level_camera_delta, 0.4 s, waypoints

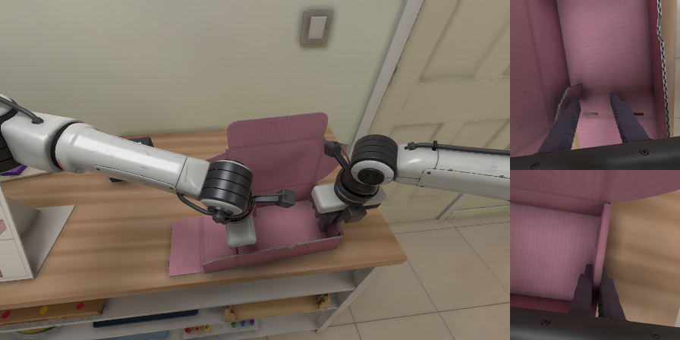R 173 486 299, -2 98 17, 98 -1 18, 9. L -24 472 296, 5 93 37, 18 36 -92, 50. Base. Head 6 45. Camera 504, 0 70 71, 100 0 0

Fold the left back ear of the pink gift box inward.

R500501500500500499491 L504457491489499500501 B500500500
